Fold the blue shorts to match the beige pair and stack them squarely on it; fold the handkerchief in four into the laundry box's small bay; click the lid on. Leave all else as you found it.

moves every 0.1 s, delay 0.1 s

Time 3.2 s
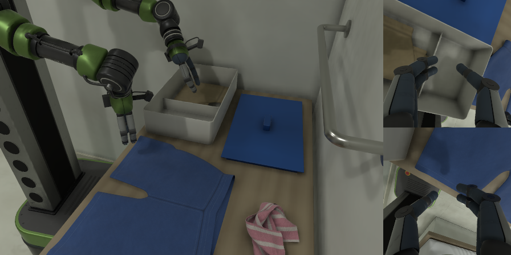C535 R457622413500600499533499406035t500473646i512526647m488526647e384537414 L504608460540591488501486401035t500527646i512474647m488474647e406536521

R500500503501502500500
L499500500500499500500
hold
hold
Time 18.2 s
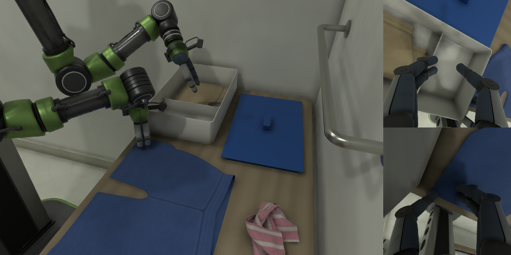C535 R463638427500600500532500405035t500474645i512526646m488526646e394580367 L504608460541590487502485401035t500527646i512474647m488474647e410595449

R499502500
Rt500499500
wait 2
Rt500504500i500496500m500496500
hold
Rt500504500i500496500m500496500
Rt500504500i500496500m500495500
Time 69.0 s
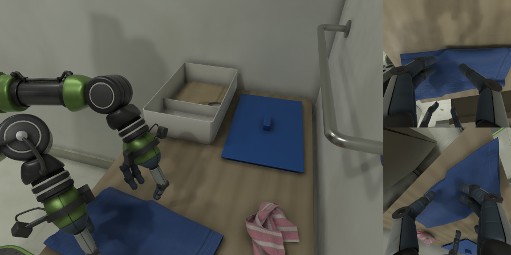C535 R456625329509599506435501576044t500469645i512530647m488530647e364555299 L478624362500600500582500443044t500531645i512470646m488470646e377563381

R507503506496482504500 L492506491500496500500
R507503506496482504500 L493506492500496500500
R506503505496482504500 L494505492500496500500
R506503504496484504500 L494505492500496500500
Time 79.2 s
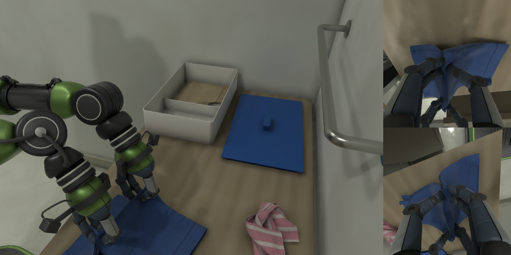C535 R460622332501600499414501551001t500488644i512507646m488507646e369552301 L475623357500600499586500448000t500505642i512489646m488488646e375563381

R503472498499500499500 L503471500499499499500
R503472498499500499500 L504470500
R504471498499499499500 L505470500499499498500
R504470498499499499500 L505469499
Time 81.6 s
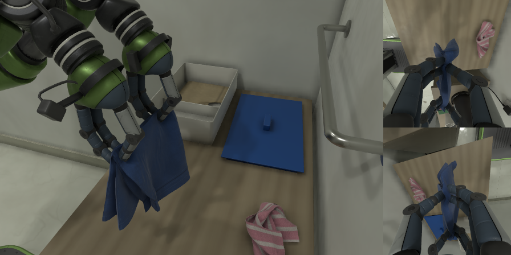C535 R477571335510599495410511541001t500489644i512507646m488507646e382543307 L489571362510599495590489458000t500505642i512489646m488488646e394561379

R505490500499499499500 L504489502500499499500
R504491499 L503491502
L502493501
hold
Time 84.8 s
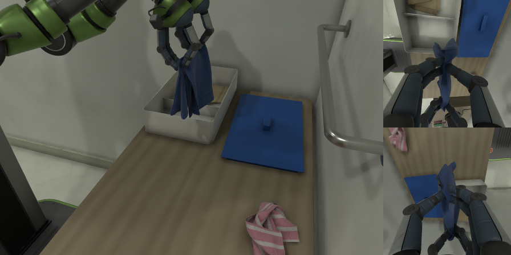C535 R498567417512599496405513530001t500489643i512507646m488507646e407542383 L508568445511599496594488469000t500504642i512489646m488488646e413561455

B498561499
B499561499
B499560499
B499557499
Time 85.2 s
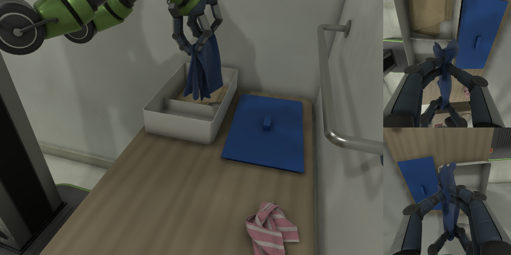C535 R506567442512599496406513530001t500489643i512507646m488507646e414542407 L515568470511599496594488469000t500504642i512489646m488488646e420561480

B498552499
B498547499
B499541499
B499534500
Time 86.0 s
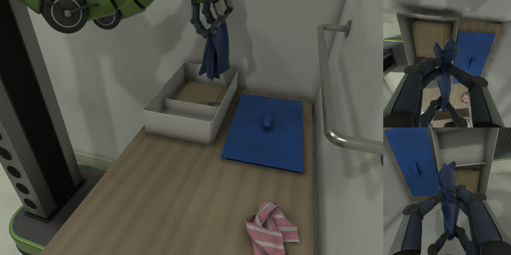C535 R515567472512599496406513531001t500489643i512507646m488507646e422542435 L525568500511599496594488468000t500504642i512489646m488488646e429561507

hold
R498499499
R499499501
hold
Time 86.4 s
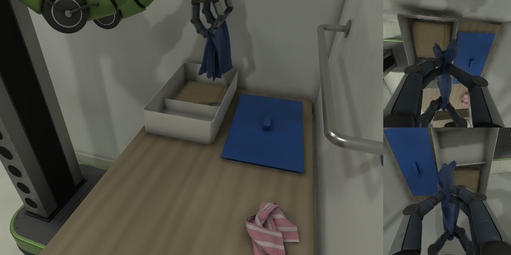C535 R515567471512599496406513531001t500489643i512507646m488507646e423542435 L524567499511599496594488468000t500504642i512489646m488488646e429561507

hold
hold
hold
hold
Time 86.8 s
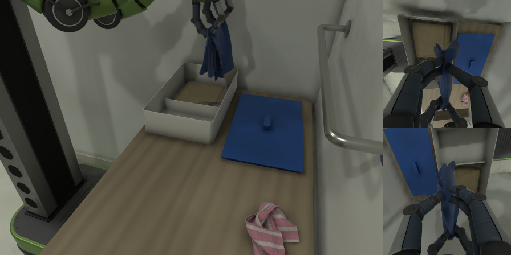C535 R515567472512599496406513531001t500489643i512507646m488507646e423542435 L525568500511599496594488469000t500504642i512489646m488488646e429561507

hold
hold
hold
hold
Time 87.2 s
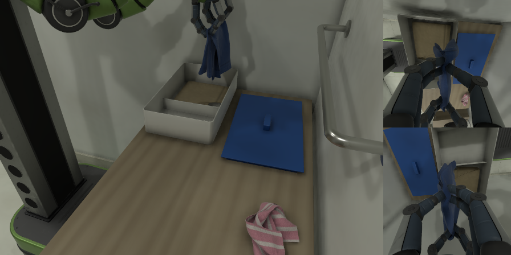C535 R515567472512599496406513531001t500489643i512507646m488507646e423541435 L525568500511599496594488468000t500504642i512489646m488488646e429561507

hold
R498499500 L498499501
R497500502 L497499503
R497500505 L496500505
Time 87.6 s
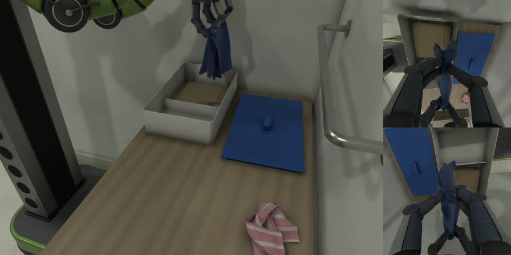C535 R515567472512599496406513531001t500489643i512507646m488507646e423541435 L525568500511599496594488468000t500504642i512489646m488488646e428561507

R497500507501500499500 L496500507500499499500
R497500508 L496500508
R496501508501499499500 L495500508501499498500
R496502508501499499500 L495501509
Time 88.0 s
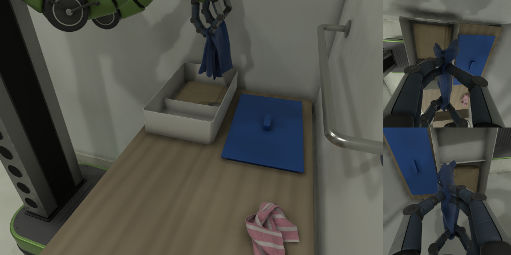C535 R514568475513599497406513531001t500489643i512507646m488507646e422541436 L524568503512599496594487469000t500504642i512489646m488488646e427561508

R496503509 L495502509501500498500
R496504509501500498500 L495503509501500498500
R496504509 L495503509501499498500
R496505508501500498500 L496504508
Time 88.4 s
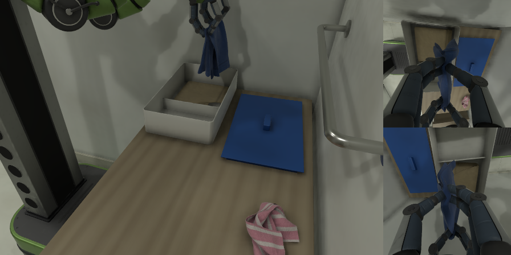C535 R513569478514599498406514530001t500489643i512507646m488507646e421542437 L522569506514599497594486469000t500504642i512489646m488488646e424562508

R497505507501499498500 L496505507501499498500
R498506505 L497506505
R499507503501500498500 L498507503501499498500
R499509502500500498500 L499509502501500498500
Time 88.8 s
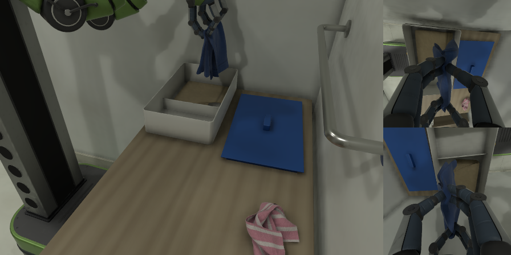C535 R513571481516599499406515530001t500489643i512507646m488507646e420542437 L521571508516599498594484470000t500504642i512489646m488488646e421562508

R499512501500500497500 L499512502500500497500
R499514501 L499514502
R499515501500500497500 L499515502500500497500
R499515501 L499515501
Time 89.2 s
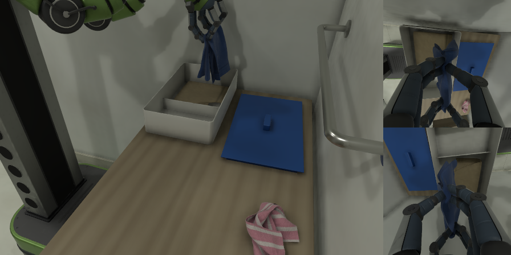C535 R513576481518598499406518530001t500489643i512507646m488507646e418543437 L522576509518598499594482470000t500504642i512489646m488488646e417562508

R499516501500500497500 L499516500500500497500
R498516500 L499515500
R498515500500500497500 L499515500500500497500
R499514499 L499514500
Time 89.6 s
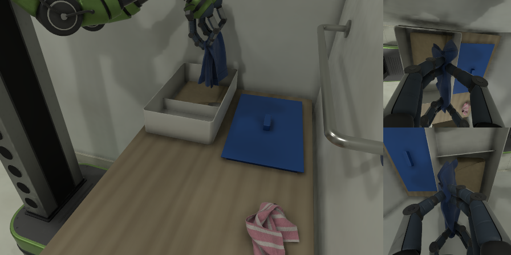C535 R513582482521598499407520530001t500489643i512507646m488506646e417545436 L522582509521598499593480470000t500504642i512489646m488488646e413563508

R499514499500500498500 L499514499500500498500
R499513499500500498500 L499514499499500498500
R500513499499500498500 L499513499499500498500
R500513499499500498500 L500513500499500498500
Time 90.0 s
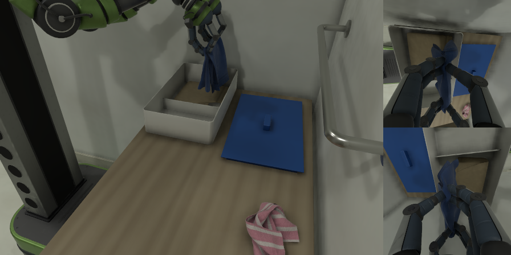C535 R513587482523597498407522530001t500489643i512507646m488506646e416546435 L522587509523597498593478470000t500504642i512489646m488488646e410563507

R500512499499500498500 L500512499500500498500
R500511499500500498500 L500511499500500498500
R500511499500500498500 L500510499500500498500
R499510499500500498500 L499510499499500498500
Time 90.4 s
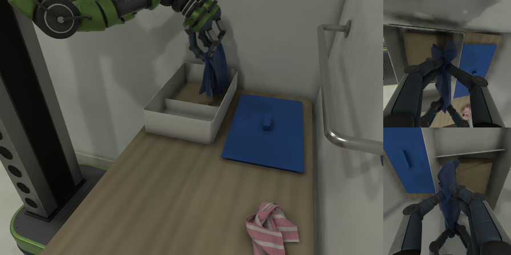C535 R514592482525597497408524529001t500489643i512507646m488506646e415546435 L522591509525597498592476470000t500504642i512489646m488488646e409563507

R499509499 L500509500
R499508498500500498500 L499508499
R500507499 L500507499500500498500
R500507499 L500507499
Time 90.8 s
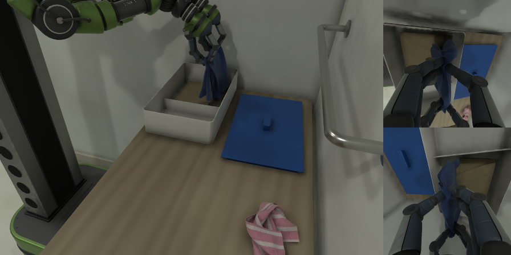C535 R514595482527596498408526530001t500489643i512507646m488506646e415546435 L523595509526596497592474470000t500504642i512489646m488488646e407563507

R500506499499500499500 L500506499
R499505499 L500504500500500499500
R499503499 L499503500
R499502499 L499502500
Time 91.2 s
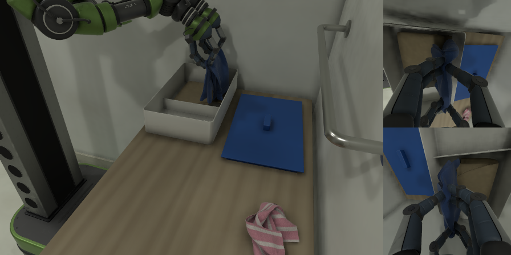C535 R515597482528596497408527529001t500489643i512507646m488506646e415546435 L523597509528596497592473470000t500504642i512489646m488488646e407563507

hold
hold
hold
hold
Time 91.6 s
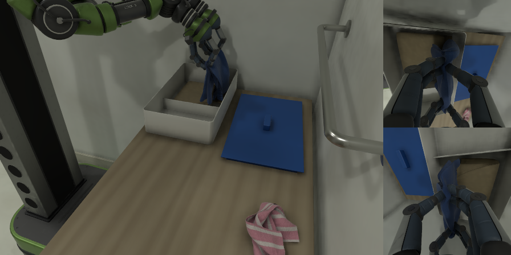C535 R515598482528596497408527529001t500489643i512507646m488506646e415546435 L523598509528596497591473470000t500504642i512489646m488488646e407563507

hold
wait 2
R497499500501500501500 L497499500500500501500
R496499501501500503500 L496499501501500503500
R494499502502500505500 L494499503502500505500
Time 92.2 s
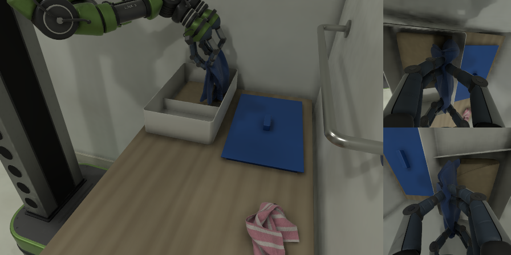C535 R514598482527596497408526529001t500489643i512507646m488506646e415546435 L523598509527596497592473470000t500504642i512489646m488488646e407563507

R494499503502500506500 L494499503502500506500
R493499503503500507500 L493499503502499507500
R493499503503500508500 L493499503502499508500
R493500503503500508500 L493500503503499509500
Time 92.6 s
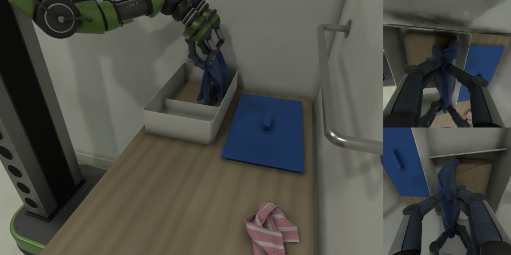C535 R512598483519598500406519530001t500489643i512507646m488506646e416545436 L521598510520598499594481470000t500504642i512489646m488488646e409563507

R494500502503500509500 L494501503503500509500t500474483
R494501502504500509500 L495502502503500510500
R495501501504499510500 L495502501503500510500
R496502500504499510500 L496502500504500510500
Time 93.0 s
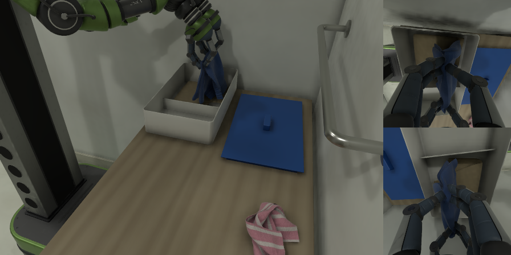C535 R510599484509600503405507530000t500489643i512507646m488506646e419543436 L519599511508600502595493470000t500504642i512489646m488488646e414563508

R497503500503499510500 L496503500504499510500
R497504500503500510500 L497504500504499510500
R497504500503500509500 L498504500503499509500
R499505499503500507500 L500505499502500507500
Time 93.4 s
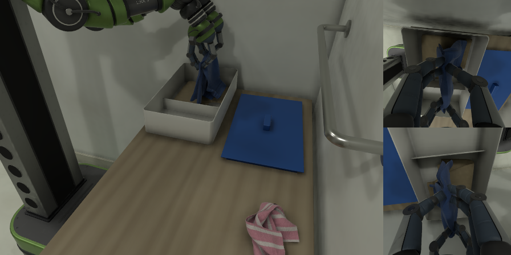C535 R509600484496600507405494529000t500489643i512507646m488507646e424540437 L518600512496600507595506471000t500504642i512489646m488488646e419562508

R501505498 L502505499502500505500
R503506497501499503500 L503507498
R504507497t500529482 L504507498501500502500
R505506497501500502500 L505506498
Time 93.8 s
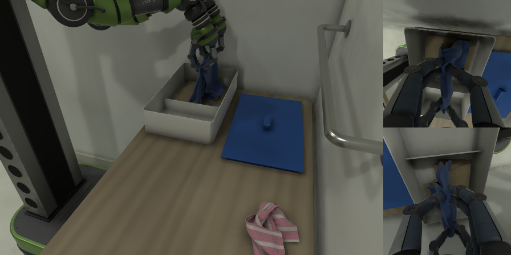C535 R510603484490599509405488529000t500489643i512507646m488507646e426538437 L519603511490599508595512471000t500504642i512489646m488488646e423562508

R505505498 L505505498500500501500
R503503498 L503503498
R501501498
hold
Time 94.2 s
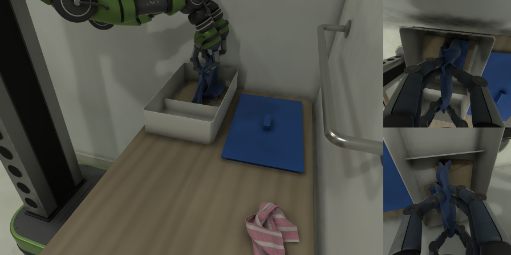C535 R512605483489599509405486529000t500489643i512507646m488507646e428536437 L520605511488599508595514471000t500504642i512489646m488488646e425561508

R499499499
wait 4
L499499500
hold
hold
R499497499 L499497500
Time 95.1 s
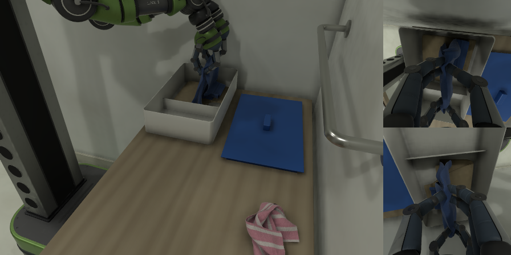C535 R512605483489599509405487529000t500489643i512507646m488507646e429536437 L520605511489599508595513471000t500504642i512489646m488488646e425561508

R499494499 L500495500
R500492499 L500492500
R500491499 L500491499
R500491498 L500491499501500500500
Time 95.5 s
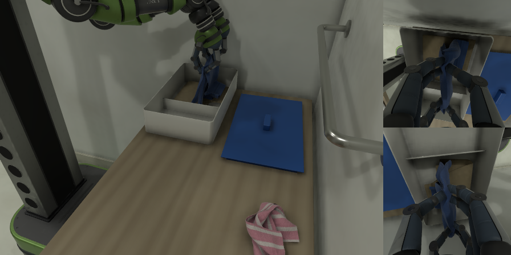C535 R512603483489599509405487529000t500489643i512507646m488507646e429536437 L521603511489599508595513471000t500504642i512489646m488488646e425561508

R500491498 L501491499
R501491498500500501500 L501491499
R501490499 L502491499
R502490498 L502490499
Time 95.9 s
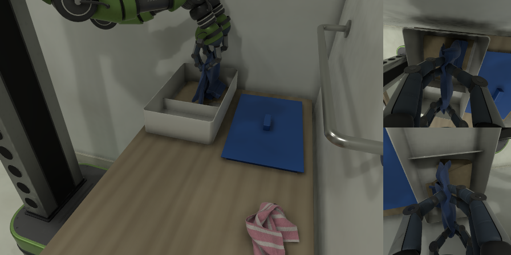C535 R513600483488599509405486529000t500489643i512507646m488507646e429535437 L521600511488599509595514471000t500504642i512489646m488488646e427561508

R502490498 L503490498
R502490498 L503489498
R502489498 L503489498
R503489498500499499500 L503489498
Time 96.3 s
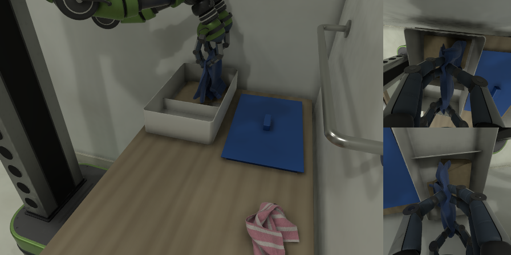C535 R514597483488599509405486529000t500489643i512507646m488507646e430535437 L523597510488599509595514471000t500504642i512489646m488488646e429561508

R504488498 L504489498
R505488497499500499500 L505488498500500499500
R506488497 L506488498
R507490497 L507490498
